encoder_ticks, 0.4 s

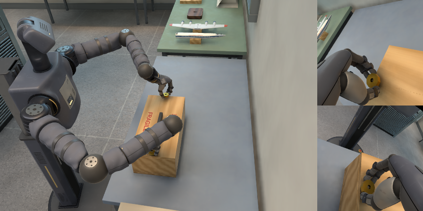R joints 82 44 -80 81 119 -106 -106, 486 -235 160, 0 0 -100, -84 54 0, 23, tips 15 25 124, 24 62 125, 6 64 125, -10 42 56, -22 42 51. L joints 93 30 -96 104 58 -101 114, 559 143 162, 0 0 -100, -73 -68 0, 24, tips 16 -26 124, 24 -65 125, 6 -64 126, -10 -43 56, -22 -42 51. Torso joints 671. Base. Camera 573 -971 1054, -4 75 -66, 100 -1 -7
2980,2553,1140,2964,3401,845,840,23,15,25,124,24,62,125,6,64,125,-10,42,56,-22,42,51,3104,2391,958,3227,2708,894,3349,24,16,-26,124,24,-65,125,6,-64,126,-10,-43,56,-22,-42,51,671,0,0,2048

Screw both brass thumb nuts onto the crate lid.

2978,2555,1140,2970,3402,848,843,9,15,26,124,24,61,125,6,63,125,-11,43,56,-21,41,51,3104,2393,959,3226,2708,896,3345,10,16,-27,124,24,-64,125,6,-63,126,-10,-43,56,-22,-42,51,671,0,0,2048
